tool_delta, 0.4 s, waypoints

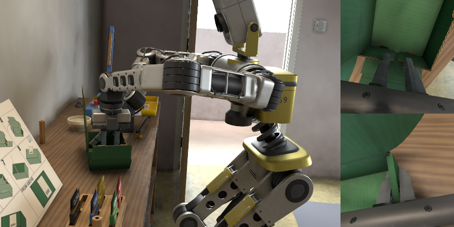R -244 470 1320, -66 73 -16, -24 0 97, 9. L -162 428 1147, -3 100 4, 97 1 25, 24. Base. Camera 1203, 1 26 97, 100 -5 0

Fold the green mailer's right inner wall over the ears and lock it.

R486502517500500500499 L498501514498499501502 B500500500
